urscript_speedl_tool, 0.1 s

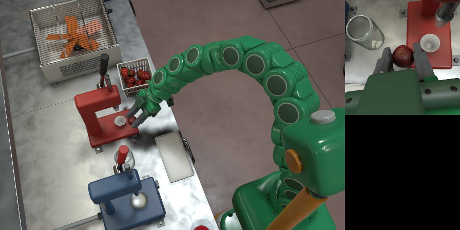R -177 1212 661, -64 69 -35, -48 0 88, 37. Camera 2214, -2 87 49, 100 2 0

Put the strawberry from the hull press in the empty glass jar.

speedl(in_tool([0.098, -0.159, 0.029, 0.02, -0.66, 0.03]), a=5)
rq_move(159)
